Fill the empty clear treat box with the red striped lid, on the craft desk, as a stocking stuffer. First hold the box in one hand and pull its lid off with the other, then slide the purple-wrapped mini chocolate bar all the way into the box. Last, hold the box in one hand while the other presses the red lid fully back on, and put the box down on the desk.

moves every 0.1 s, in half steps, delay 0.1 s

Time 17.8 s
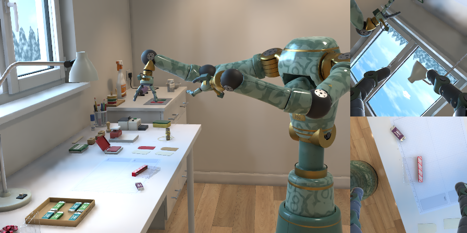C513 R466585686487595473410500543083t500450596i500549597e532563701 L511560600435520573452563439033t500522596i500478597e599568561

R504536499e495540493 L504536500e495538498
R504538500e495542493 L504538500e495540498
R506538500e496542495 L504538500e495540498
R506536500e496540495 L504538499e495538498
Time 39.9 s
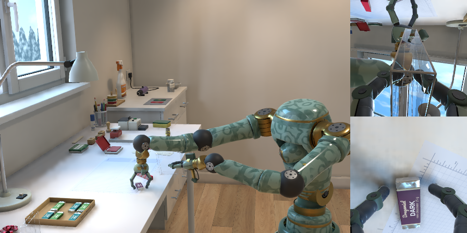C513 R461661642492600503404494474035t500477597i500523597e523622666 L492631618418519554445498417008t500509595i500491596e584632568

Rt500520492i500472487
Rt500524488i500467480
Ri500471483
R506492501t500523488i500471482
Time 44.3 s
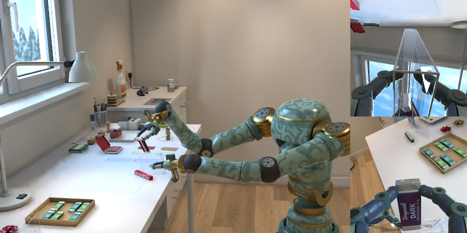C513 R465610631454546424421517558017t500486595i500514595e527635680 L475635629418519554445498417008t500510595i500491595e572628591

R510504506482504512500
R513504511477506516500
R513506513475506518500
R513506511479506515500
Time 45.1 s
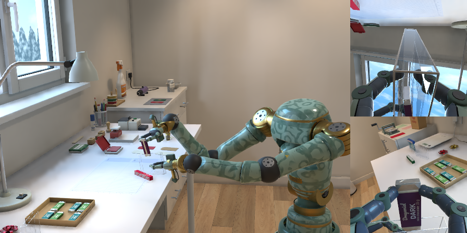C513 R468612634444519419421518559017t500486595i500514595e534649681 L475635629418519554445498417008t500510595i500491595e572628591

R507506503493500506500
R512514506484502510500i500471483
R514522507482502510500
R513530503488502509500
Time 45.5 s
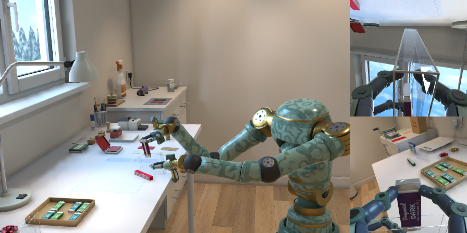C513 R468614634443513419421519558017t500486595i500514595e537652681 L475635629418519554445498417008t500510595i500491595e572628591

R510534498493502506500
R507530496
R507522496
R505512497t500517492i500476488
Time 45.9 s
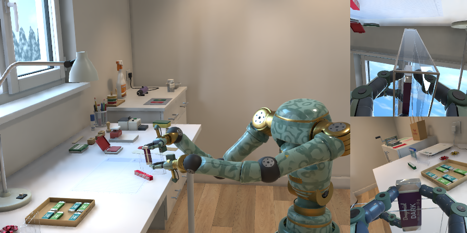C513 R470621634442505419421520558017t500486595i500514595e543659681 L475635629418519554445498417008t500510595i500491595e572628591

Rt500506498i500491497
Rt500499500i500501500
Rt500497500i500503500
Rt500495500i500504500
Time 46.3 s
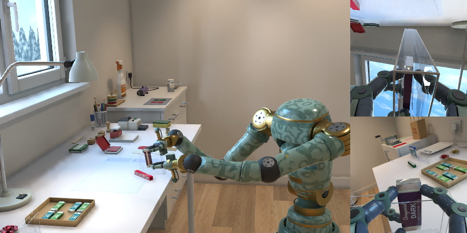C513 R470623634442505419421520558020t500485595i500515596e544659681 L475635629418519554445498417008t500510595i500491595e572628591

Rt500493500i500506500
Rt500494501i500506501
hold
hold
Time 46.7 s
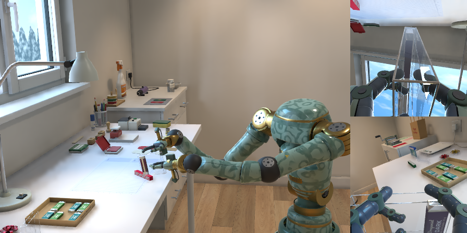C513 R470623634442505419421520558033t500478596i500522596e544659681 L475635629418519554445498417008t500510595i500491595e572628591

R502488501
R500478502
R499466504
R494460508502498501500
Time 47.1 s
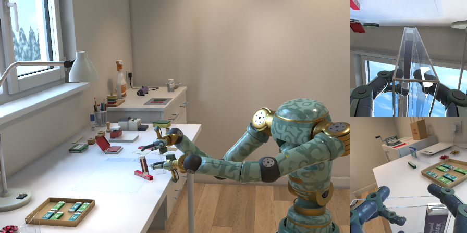C513 R470621634442505419421520558035t500477596i500523597e543658681 L475635629418519554445498417008t500510595i500491595e572628591

R477462518515490503500
R459472528528480504500 L506498501498500500500
R448488541542470505500 L506496501497500503500
R448504549550464505500t500501500i500498500 L506494501495502505500
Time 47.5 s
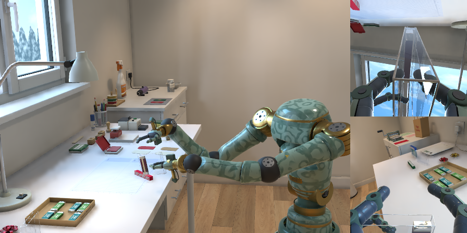C513 R463614639450516415415510551036t500477596i500523597e531643686 L475635629418519554445497417008t500510595i500491595e572628591

R465516553553462506500t500506499i500491498 L508494500490504509500
R483526551555460508500t500501500i500499500 L509492502486504509500
R499534548555460508500 L507490503480504513500
R507540548555460506500i500503501 L507490503479506515500
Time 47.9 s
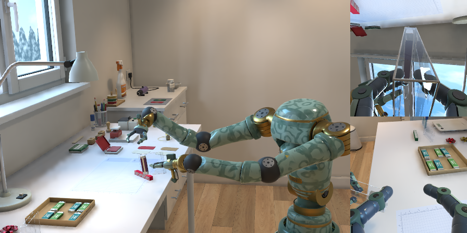C513 R456618648471544415405491528027t500480596i500518596e525628689 L475634630418519554443489418008t500510595i500491595e572628590

R511542547557460505500 L507490503477508518500
R514542544557460507500 L507490503477506518500
R514542544555460508500 L509490502477506516500
R514542544555460506500 L509490504477506516500
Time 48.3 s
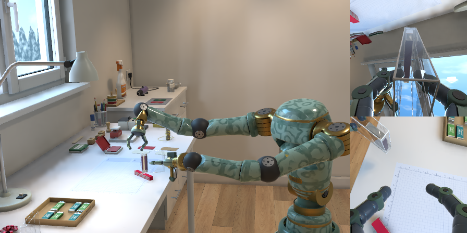C513 R457628659490575434402482493032t500478596i500521597e522615688 L475633630419519555442469425008t500510595i500491595e572628591

R516542543555460506500 L507490504479506517500
R518542543555460508500 L507490503479506517500
R518544543555460508500 L507490503477506516500
R518548541553462506500 L507490503477506516500
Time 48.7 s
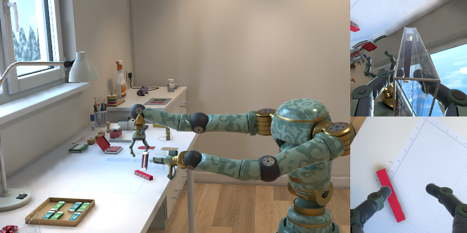C513 R459638669501595468410486458032t500478596i500521597e522610685 L476631631419518556443450434008t500510595i500491595e572627590

R513554530542470505500 L507492503484506512500
R511552520528480504500 L507494503490504509500
R508532508513490503500
R507510503
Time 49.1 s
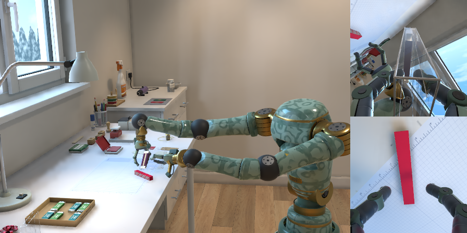C513 R461650677500600500423500436032t500478596i500521597e523619688 L476630632420519557446437444008t500510595i500491595e572626591

L508496498500500500500
R506498499500500500500
L506496501
hold
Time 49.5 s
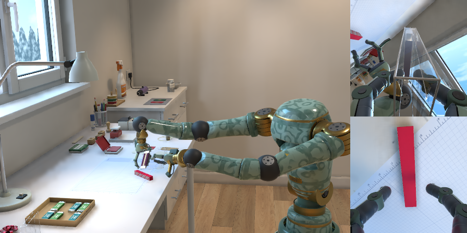C513 R461651677500600500423500436032t500478596i500521597e523619689 L476630631420519557446437444008t500510595i500491595e572626590

hold
R506496499
hold
R506496501
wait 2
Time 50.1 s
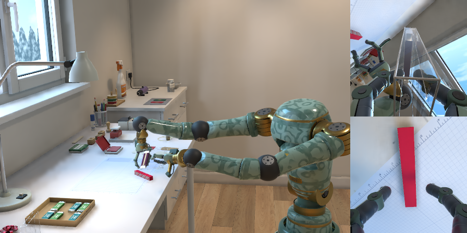C513 R461650677500600500423500436032t500478596i500521597e523619689 L476630632420519557446437444008t500510595i500491595e572626590

R506498499
R506508499
R506526499 Li500530478
R506534499
R506530499
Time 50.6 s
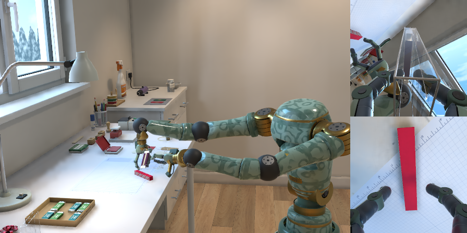C513 R462653677500600501423500436032t500478596i500521597e523620689 L476630632420519557446437444008t500510595i500491595e572626590

R506522499
R506516499
R506510499t500512500i500488500
Rt500504500i500493499
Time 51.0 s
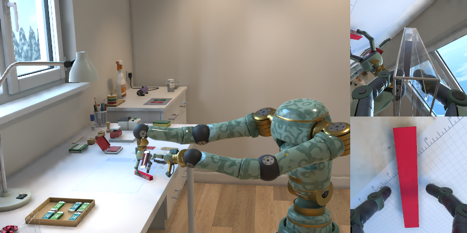C513 R462659677500600501423501436032t500478596i500521597e524623689 L476630632420519557446437444008t500510595i500491596e572626590

Rt500512496i500481493
Rt500505500i500495500
Rt500509497i500488496
Rt500517493i500479489
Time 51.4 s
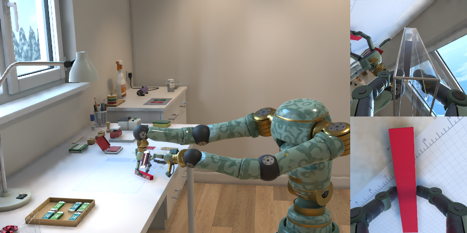C513 R462660677500600500423500436014t500486595i500511595e524623689 L476630632420519557446437444008t500510595i500491596e572626590

Rt500522487i500469477
Ri500470478
R504482501t500522488i500469478
R504458499i500470478
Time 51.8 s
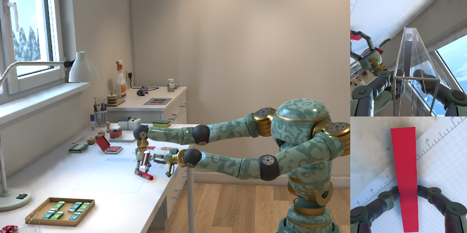C513 R462659677500600500423500436011t500489595i500510596e524623689 L476630632420519557446437444008t500510595i500491596e572626590

R504430491495500503500
R501404477483496508500
R497390462473492515500
R496390446461488519500
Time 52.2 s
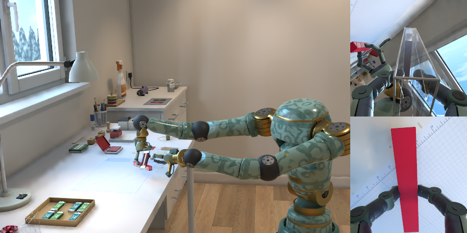C513 R461643673496600492425492435011t500489595i500510596e523616689 L476630632420519557446437444008t500510595i500491596e572626590

R498396437456486523500
R504400429452486523500
R522414425454488523500
R542434426461490519500e505528511
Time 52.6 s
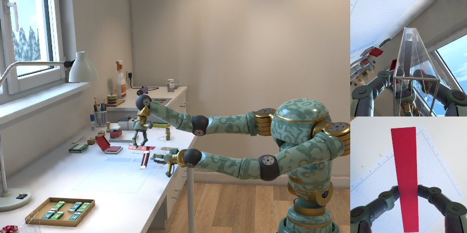C513 R460621659484590459435459436011t500489595i500510596e522614688 L476630632420519557446437444008t500510595i500491596e572626590

R555456438470492513500
R558476450479494509500
R548490460487496507500
R538496469491496504500
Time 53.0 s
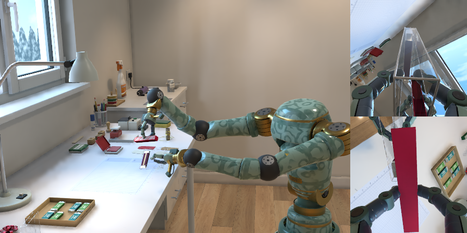C513 R470613647479579443442442442011t500489595i500510596e524620691 L476630632420519557446437444008t500510595i500491596e572626590

R529498475493498504500
R520502479
R511506485498498500500
R504508489498498500500
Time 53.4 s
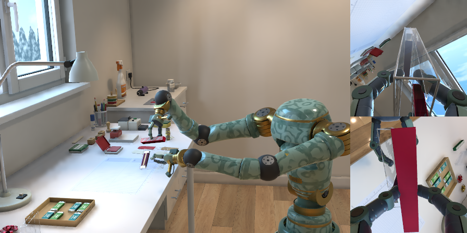C513 R476613642477575438445438445011t500489595i500510596e525625691 L476630632420519557446437444008t500510595i500491596e572626590

R502506491
hold
hold
hold
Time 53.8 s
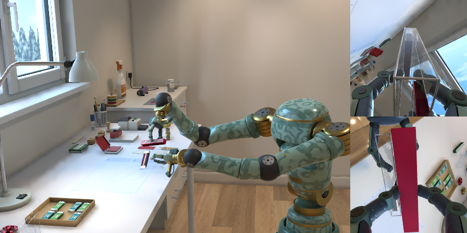C513 R476615640478575437445437445011t500489595i500510596e525626690 L476630632420519557446437444008t500510595i500491596e572626590

hold
R502498501
R500498502
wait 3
R504500499502500500500
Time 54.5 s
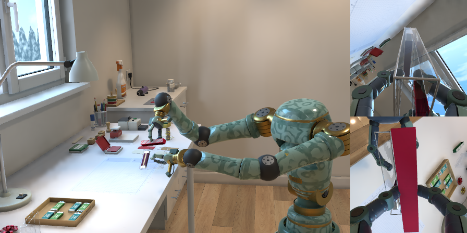C513 R475615640478575437445437445011t500489595i500510596e525626690 L476630632420519557446437444008t500510595i500491596e572626590

R507504503503498497500
R507506504505496495500
R508506506504496493500
R507506504504496493500
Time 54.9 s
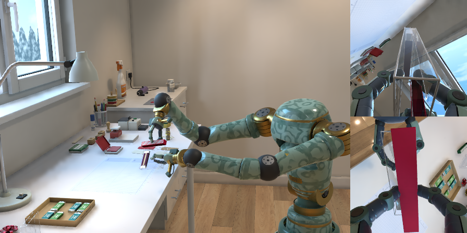C513 R476616641482577439444441442011t500489595i500510596e525625691 L476630632420519557446437444008t500510595i500491596e572626590

R507506504505496495500
R507506504505496495500e499492504
R507506504506494492500
R502502501509492488500e495476495
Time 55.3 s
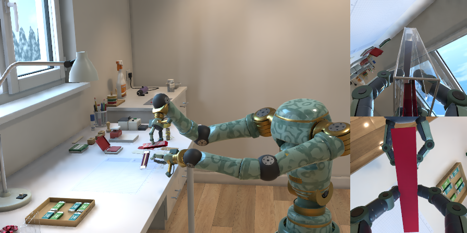C513 R477618642488581442443446437011t500489595i500510596e524624691 L476630632420519557446437444008t500510595i500491596e572626590

R501500496508492490500
R501500496505496495500e498482499
R503502497
R508502500
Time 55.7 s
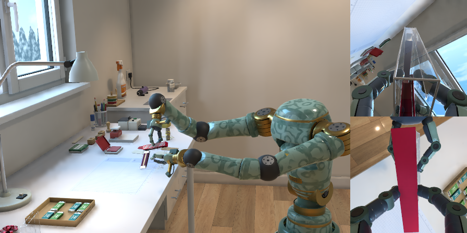C513 R477619642494583445443452433011t500489595i500510596e524620691 L476630631420519557446437444008t500510595i500491596e572626590

R512502497497502503500e503502514
R510502498489504507500e508504527
R508502500484506510500
R506502499482506512500
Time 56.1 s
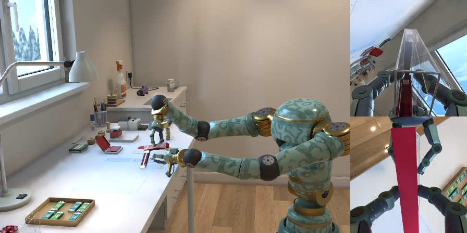C513 R478620641489579440444445438011t500489595i500510596e526622696 L476630632420519557446437444008t500510595i500491596e572626590

R503504497484506510500
R501504494489502507500
R499506494497502503500
R500506492503504503500
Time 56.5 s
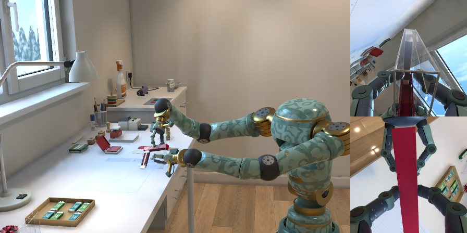C513 R478621640484573434445438444011t500489596i500510596e527624699 L476630632420519557446437444008t500510595i500491596e572626590

R500506492505506505500
R501506494506506507500
R501508494505506505500
R502506491
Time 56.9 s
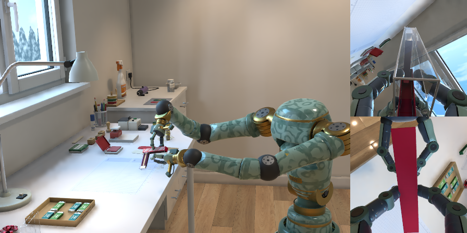C513 R477622639479575437445438444011t500489595i500510596e527625699 L476630631420519557446437444008t500510595i500491596e572626590

R502506491
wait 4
Rt500517492i500476486
Rt500506498i500491497
Rt500499500i500501500
Rt500497500i500503500
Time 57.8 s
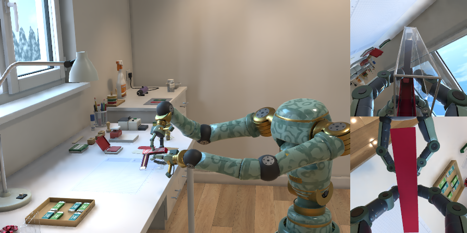C513 R477623638478575438445438444012t500488596i500511596e527625699 L476631631420519556446437444008t500510595i500491595e572626590

Rt500496500i500504500
R501500498
hold
Rt500498500i500502500
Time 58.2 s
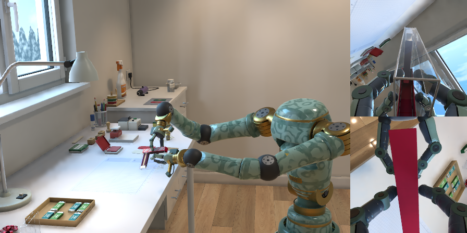C513 R477624638478575438445438444020t500484596i500515596e527626698 L476630632420519557446437444008t500510595i500491596e572626590

R504496501t500493501i500507501
R506490507t500482501i500519501
R509484512t500473501i500530501
R510476516t500476500i500528500 L506496499503500497500
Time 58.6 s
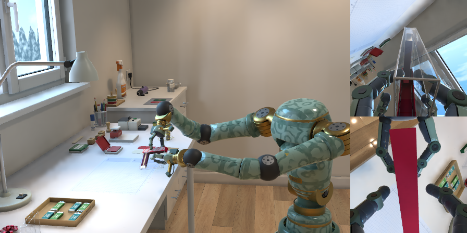C513 R477623639478575438445438444042t500472597i500526597e527625699 L476630632420519557446437444008t500510595i500491596e572626590

R511474520498500500500 L506496499510498491500
R509480514494498499500t500492499 L506494501521496485500
R508490506489498496500 L508492500531494476500
R506494501485498495500 L508492498542492468500
